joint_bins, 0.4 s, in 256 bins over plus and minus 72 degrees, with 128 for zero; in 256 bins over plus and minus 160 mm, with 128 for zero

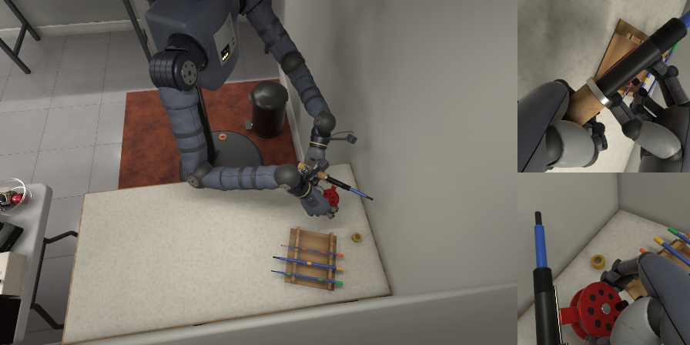R joints 17 28 -2 104 29 -75 68, 600 -292 149, 30 57 -76, 73 -65 -20, 46, tips 12 17 123, 24 79 125, 7 77 125, -10 43 56, -22 41 51. L joints 48 -9 -57 63 69 -50 116, 523 -291 180, -15 -99 3, -32 8 94, 0, tips 14 -60 112, 21 -41 67, 4 -39 65, -10 -35 63, -19 -30 57. Torso joints 750. Base. Camera 495 -699 1032, -15 42 -90, 93 36 2

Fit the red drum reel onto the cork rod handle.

127 128 128 129 128 129 128 83 126 119 131 128 132 128 128 132 130 128 128 128 128 128 128 128 128 128 128 128 128 128 0 128 128 128 128 128 128 128 128 128 128 128 128 128 128 128 128 128 128 128
